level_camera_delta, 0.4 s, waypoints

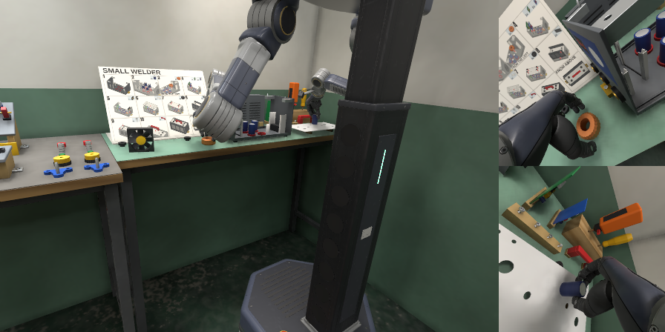R 357 213 1420, 40 90 16, -31 -3 95, 21, tips 15 27 124, 25 65 126, 7 61 125, -10 43 55, -22 41 51. L -144 250 1032, 0 100 0, 55 0 -84, 66, tips 15 -6 124, 23 -88 126, 6 -87 125, -10 -40 66, -21 -39 59. Base. Camera 1104, 2 34 94, 100 -5 0

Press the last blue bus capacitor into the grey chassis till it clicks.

R500504500500500500485t501510498i499493498m500497499r500500500l501499501 L499500500500500500501t500500500i500500500m500500500r500500500l500500500 B500500500
